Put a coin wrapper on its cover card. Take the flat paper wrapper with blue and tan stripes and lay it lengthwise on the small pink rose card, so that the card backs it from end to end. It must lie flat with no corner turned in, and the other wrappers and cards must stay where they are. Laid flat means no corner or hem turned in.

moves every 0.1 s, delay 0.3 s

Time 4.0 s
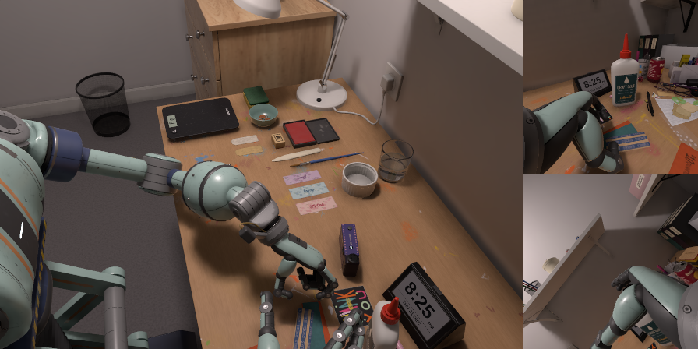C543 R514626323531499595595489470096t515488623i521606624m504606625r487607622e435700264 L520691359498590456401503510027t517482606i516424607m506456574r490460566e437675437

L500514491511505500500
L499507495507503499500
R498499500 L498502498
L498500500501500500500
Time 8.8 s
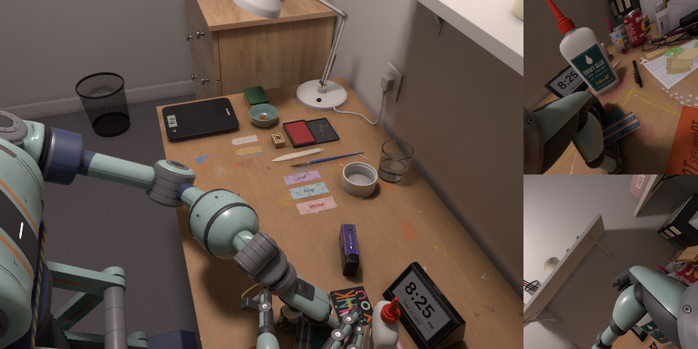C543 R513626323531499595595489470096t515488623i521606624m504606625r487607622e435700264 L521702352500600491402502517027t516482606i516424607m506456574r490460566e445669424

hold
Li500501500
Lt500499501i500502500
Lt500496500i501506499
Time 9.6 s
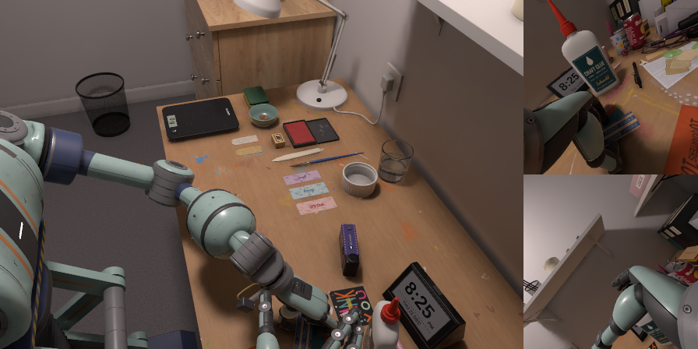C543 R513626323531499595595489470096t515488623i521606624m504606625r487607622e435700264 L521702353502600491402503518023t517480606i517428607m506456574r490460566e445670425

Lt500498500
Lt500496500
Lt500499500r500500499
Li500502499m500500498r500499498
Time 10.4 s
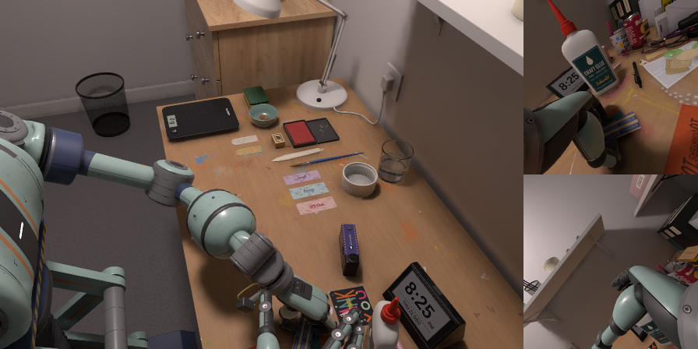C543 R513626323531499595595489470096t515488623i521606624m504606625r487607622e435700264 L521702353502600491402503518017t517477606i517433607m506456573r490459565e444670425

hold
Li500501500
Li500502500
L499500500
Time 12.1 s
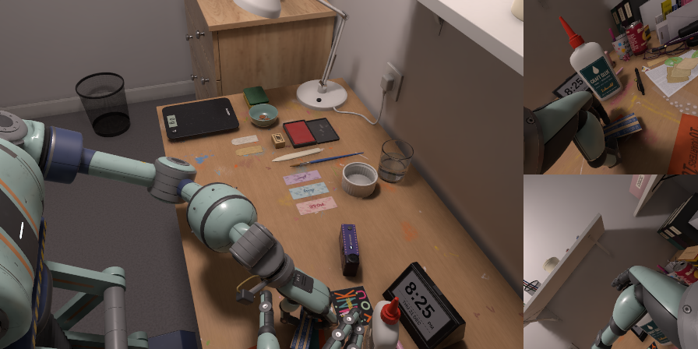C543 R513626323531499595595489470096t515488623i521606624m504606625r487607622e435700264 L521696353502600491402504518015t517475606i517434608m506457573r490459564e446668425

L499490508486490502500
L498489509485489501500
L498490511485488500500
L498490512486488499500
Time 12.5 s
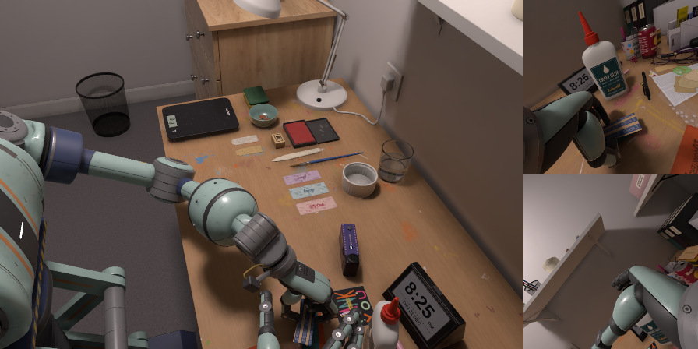C543 R513626323530499595595489470096t515488623i521606624m504606625r487607622e435700264 L521692355499596472400500504015t517475606i517434608m506457573r490459565e444670427

L498491514486487499500
L498490515487487498500e488511509
L498491516487487497500e487511509
L498492517488486497500
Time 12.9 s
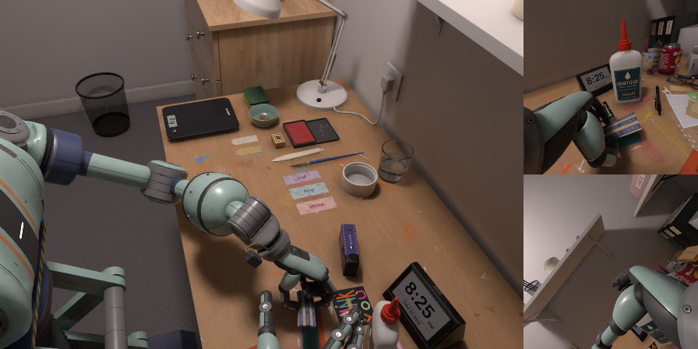C543 R513626323530499595595489470096t515488623i521606624m504606625r487607622e435700264 L521688359506589455401500488015t517475606i517434608m506457573r490459565e438676432

L497493518489486497500
L497492520490486496500
L498493522490485495500
L498494523491484495500
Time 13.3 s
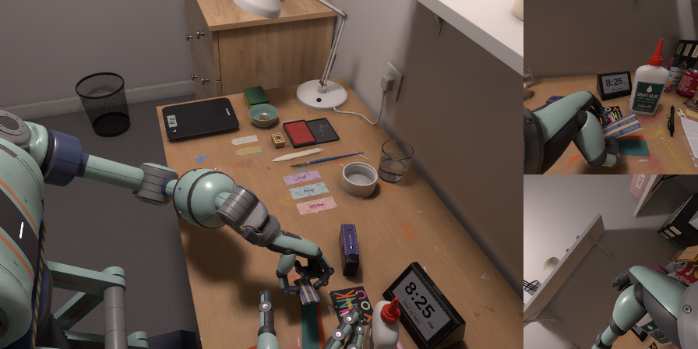C543 R513626323530499595595489470096t515488623i521606624m504606625r487607622e435700264 L522684366520579442405500468015t517475606i517434608m506457573r490459565e431682436

L497495524492483496500
L498495526494483496500
L498496528496482496500
L498497529497482497500e493506499
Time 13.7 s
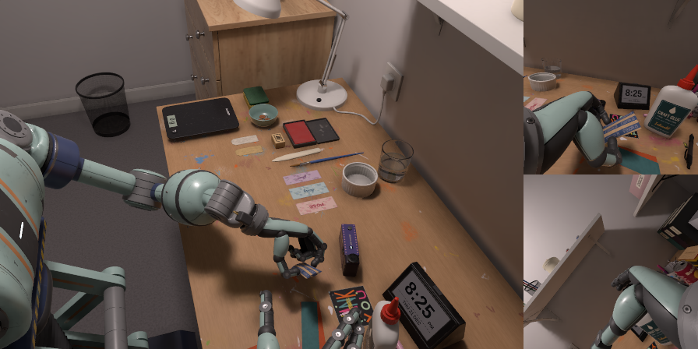C543 R513626323530499595595489470096t515488623i521606624m504606625r487607622e435700264 L522681378542568439418500443015t517475606i517434608m506457573r490459565e424689437

L499498529498482498500e496504498
L500499530499481499500e498504495
L499501529500481500500e501502493
L500502529501481501500e505500494
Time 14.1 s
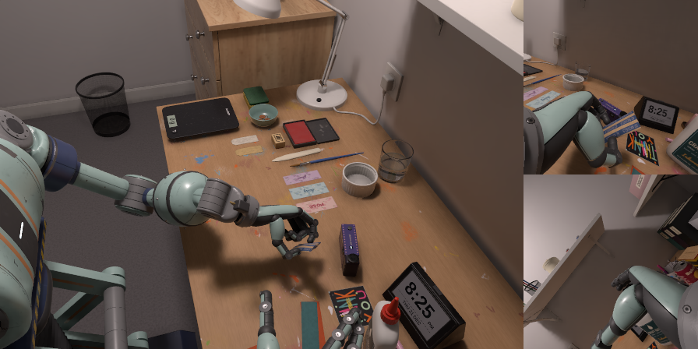C543 R513626323530499595595489470096t515488623i521606624m504606625r487607622e435700264 L523680390558563448433500425015t517475606i517434608m506457573r490459565e419693436

L501502528502481503500e509496495
L501503527503482505500e514489502
L502503527503483506500e517485504
L502505526502483507500e517487499
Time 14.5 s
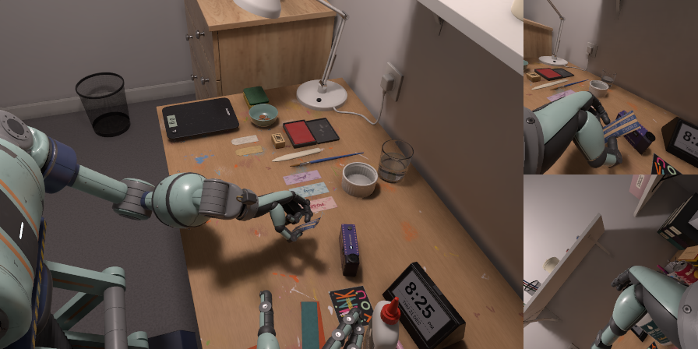C543 R513626323531499595595489470096t515488623i521606624m504606625r487607622e435700264 L524681404569565467457500410015t517475606i517434608m506457573r490459565e419693434

L502506524502483508500
L503507522502484510500
L503507520501484511500
L503507519501485511500
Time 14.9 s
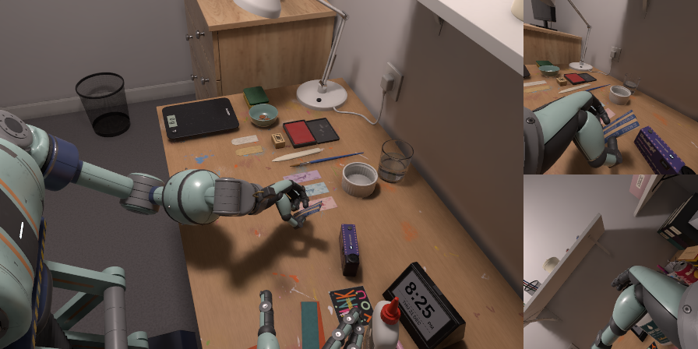C543 R513626323531499595595489470096t515488623i521606624m504606625r487607622e435700264 L525684416567573487481500402015t517475606i517434608m506457573r490459565e425689435

L504507518501486512500
L504508516500486513500
L504509515498486513500
L505509514498487513500
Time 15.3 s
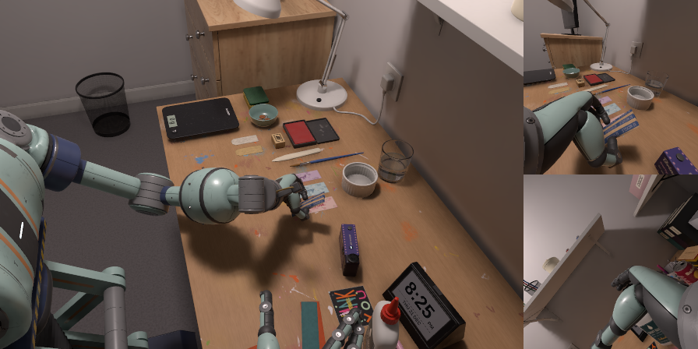C543 R513626323531499595595489470096t515488623i521606624m504606625r487607622e435700264 L527688425555583502504500400015t517475606i517434608m506457573r490459565e433684430

L505509513497488513500
L504509511497488512500
L503508509497489512500
L502506507497492509500e520471490
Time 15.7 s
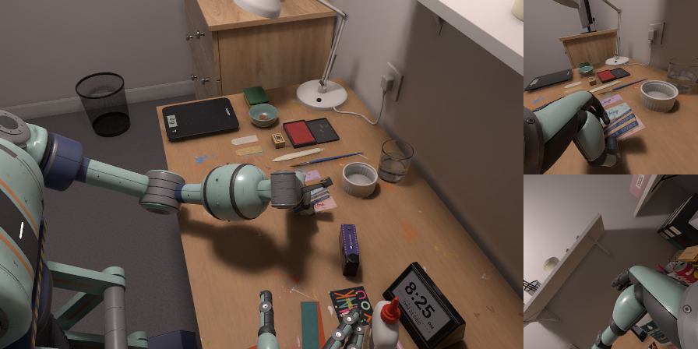C543 R513626323531499595595489470096t515488623i521606624m504606625r487607622e435700264 L529693431536593509524500403015t517475606i517434608m506457573r490459565e441675424

L500504505498495507500e516474494
L498502503499497504500
L498499501
hold
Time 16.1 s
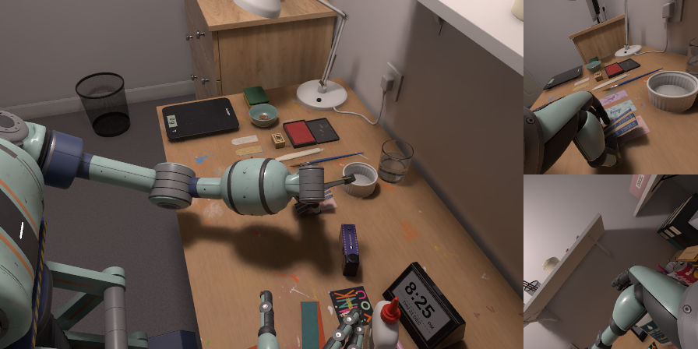C543 R513626323531499595595489470096t515488623i521606624m504606625r487607622e435700264 L530697435521597508536500407015t517475606i517434608m506457573r490459565e448666421

hold
hold
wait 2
L497498499
hold
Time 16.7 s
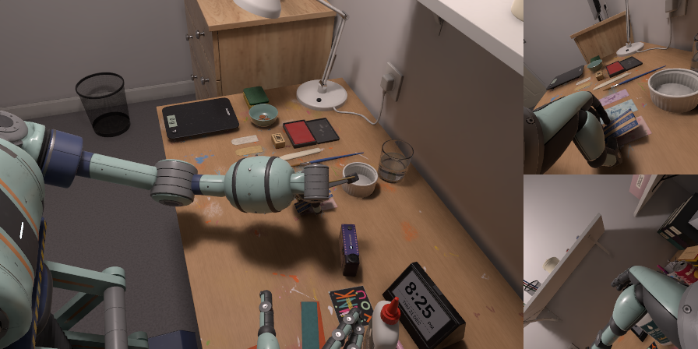C543 R513626323531499595595489470096t515488623i521606624m504606625r487607622e435700264 L530697435520598508537500407015t517475606i517434608m506457573r490459565e448665421

hold
hold
L498499500499500501500
L500501500498500502500
L501502500498500504500e511478493
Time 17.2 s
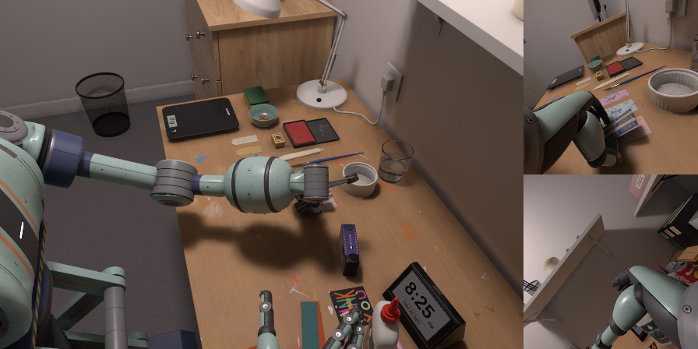C543 R513626323531499595595489470096t515488623i521606624m504606625r487607622e435700264 L530697435520598508537500407015t517475606i517434608m506457573r490459565e448666421

L500503500498499505500
L500503502498499504500
L499504500498500504500
L498503500499500503500e510478491
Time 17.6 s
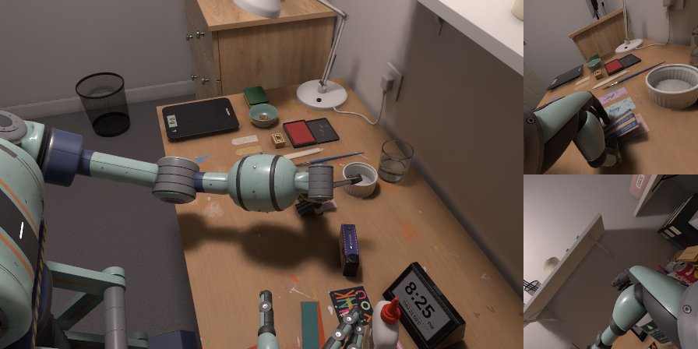C543 R513626323531499595595489470096t515488623i521606624m504606625r487607622e435700264 L531698435514599506538500407015t517475606i517434608m506457573r490459565e450661420

L497502501e508482495
L496501504e505486496
L495502502e505489495
L495502501e505489495
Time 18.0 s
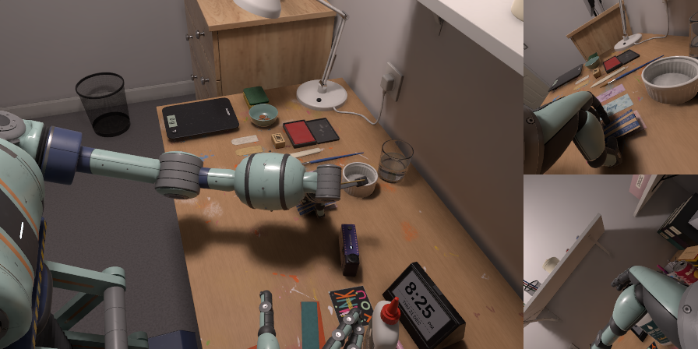C543 R513626323531499595595490470096t515488623i521606624m504606625r487607622e435700264 L532700435510599504538500407015t517475606i517434608m506457573r490459565e452657419

L495502501
L495501502
L495502502
L496498499
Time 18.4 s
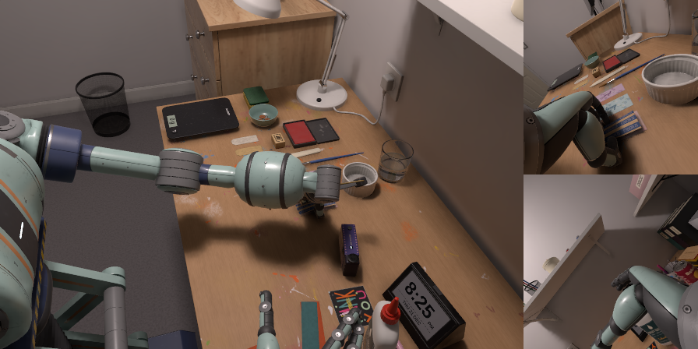C543 R513626323531499595595489470096t515488623i521606624m504606625r487607622e435700264 L531702436510599504538500407015t517475606i517434608m506457573r490459565e452656420

hold
R499500500
hold
hold
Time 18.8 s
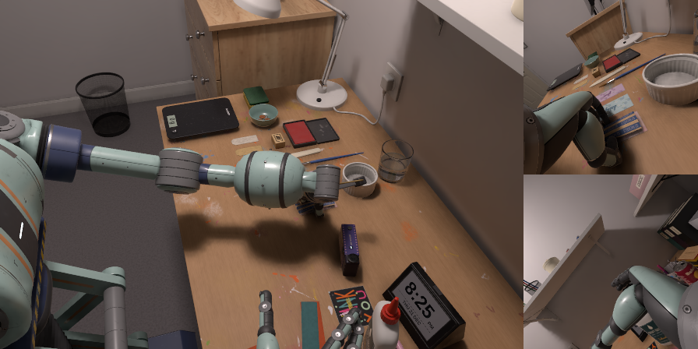C543 R513626323531499595595489470096t515488623i521606624m504606625r487607622e435700264 L531702436510599504538500407015t517475606i517434608m506457573r490459565e452656421

hold
hold
hold
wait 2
L496496500e506486494
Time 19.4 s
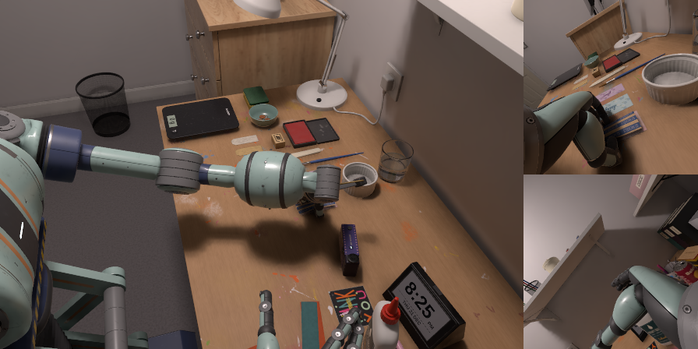C543 R513626323531499595595489470096t515488623i521606624m504606625r487607622e435700264 L531702436510599504538500407015t517475606i517434608m506457573r490459565e452656421

L496495500500501500500e506486496
L498494502500502500500e506485495
L498497501500503500500
L497500501
L496502499
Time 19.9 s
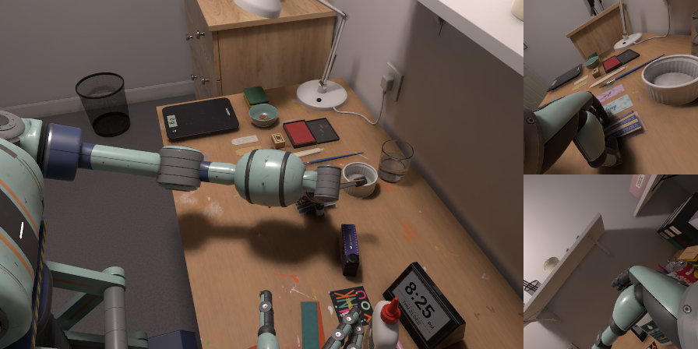C543 R513626323531499595595489470096t515488623i521606624m504606625r487607622e435700264 L532701436510599504537500407015t517475606i517434608m506457573r490459565e452655422

L496502499
L496502499e506488490
L495502499e506487493
L495498500e504494488
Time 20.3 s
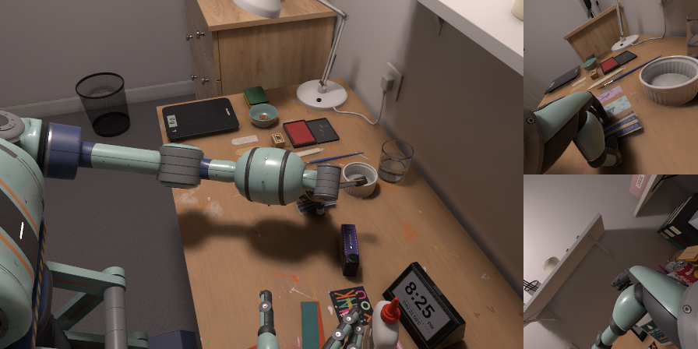C543 R513626323531499595595489470096t515488623i521606624m504606625r487607622e435700264 L532702437510599504535500406015t517475606i517434608m506457573r490459565e452655423

R499500500
hold
hold
hold
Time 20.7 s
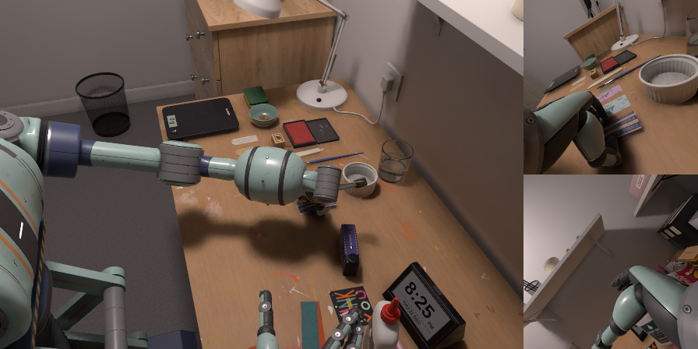C543 R513626323531499595595489470096t515488623i521606624m504606625r487607622e434700264 L532702437510599504535500406015t517475606i517434608m506457573r490459565e452655423

L496499500
hold
hold
hold
hold
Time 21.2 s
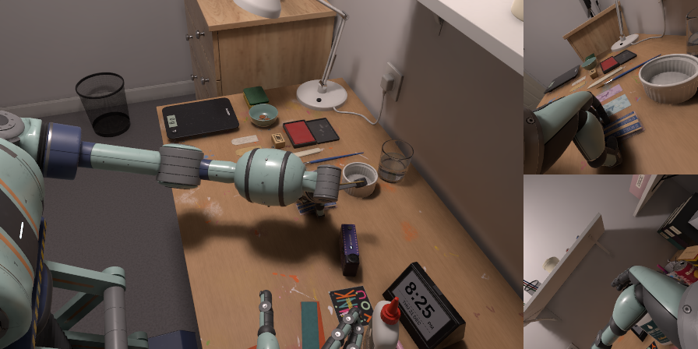C543 R513626323531499595595489470096t515488623i521606624m504606625r487607622e434700264 L532702436510599504535500406015t517475606i517434608m506457573r490459565e452655422

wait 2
Le505495485
hold
L495499499e504498482
Le505496483
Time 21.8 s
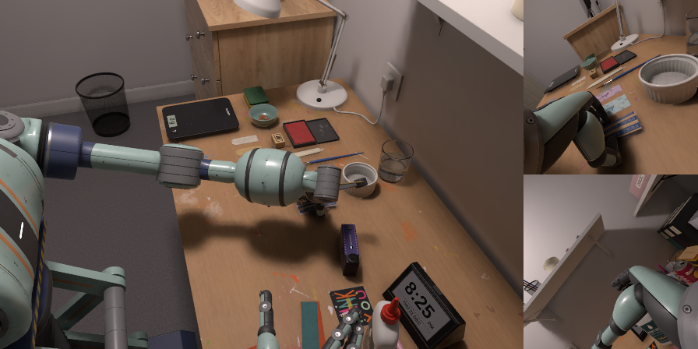C543 R513626323531499595595489470096t515488623i521606624m504606625r487607622e434700264 L532702437510599504535500406015t517475606i517434608m506457573r490459565e452655422

Lt500502500i500497500m500500501
Lt500505501i499493500r500500501
Lt499505500i499492500m500500501
Lt499505501
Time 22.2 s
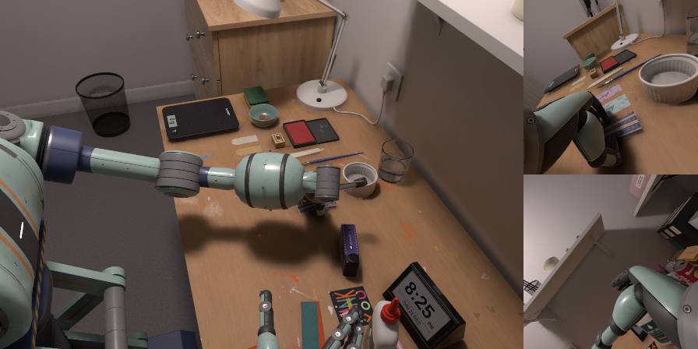C543 R513626323531499595595489470096t515488623i521606624m504606625r487607622e434700264 L532702436510599504535500406015t517475606i517434608m506457573r490459565e452657419

Lt500503500
L496494500500500499500t500502500
L495485499501500498500
L493479498502500494500t500499500
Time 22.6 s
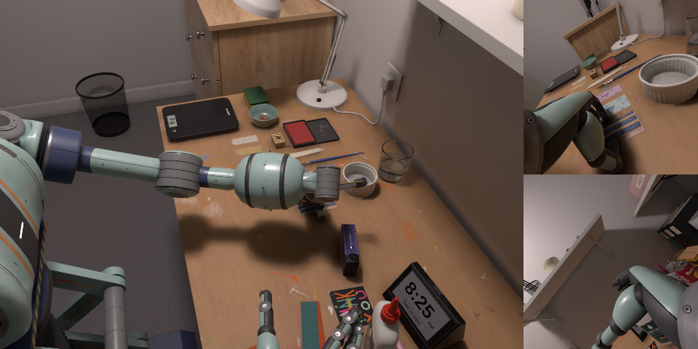C543 R513626323531499595595489470096t515488623i521606624m504606625r487607622e434700264 L532702436510599504535500406025t516481607i516426608m506457574r490459566e452657419

L491479497504500490500t500499500e493513506
L489481494505500487500e489525496
L488482493505500486500e487531482
L486484494505500486500e486530480
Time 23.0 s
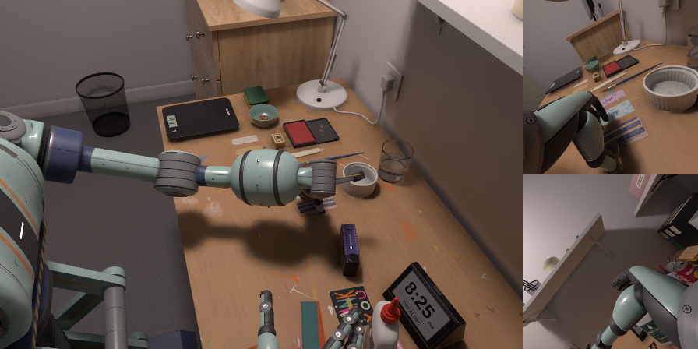C543 R513626323530499595595489470096t515488623i521606624m504606625r487607622e434700264 L531695436518598507535500406025t516481606i516426608m506457574r490459566e449662423

L483485495506500486500e485526486
L479485493506500484500e482526492
L475484491507499483500e480526496
L472484490507499482500e478525499
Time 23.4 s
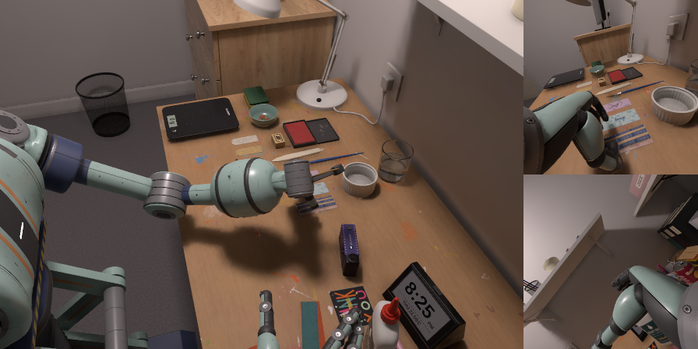C543 R513626323530499595595489470096t515488623i521606624m504606625r487607622e434700264 L526688434539591514534500406025t516481606i516426608m506457574r490459566e441677418

L471485489507500483500e477524496
L471486489507500483500
L472489489506499485500
L476491491505499488500
